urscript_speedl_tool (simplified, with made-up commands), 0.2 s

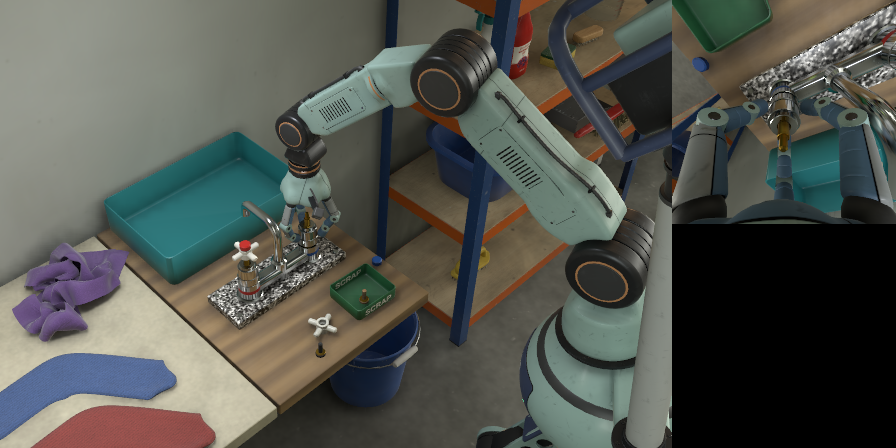R -60 1130 1212, 1 100 0, -97 1 23, 42, tips 0 -29 146, 25 15 146, -25 15 147. Base. Camera 1226, 0 68 74, 100 0 0

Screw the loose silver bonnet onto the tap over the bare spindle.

speedl(in_tool([0.001, -0.001, 0.000, -0.01, -0.02, -2.09]), a=5)
rq_move(179)
set_thumb([0.000, 0.000, 0.000])
set_index([0.000, 0.000, 0.000])
set_middle([0.000, 0.000, 0.000])
set_base([0.000, 0.000, 0.00])
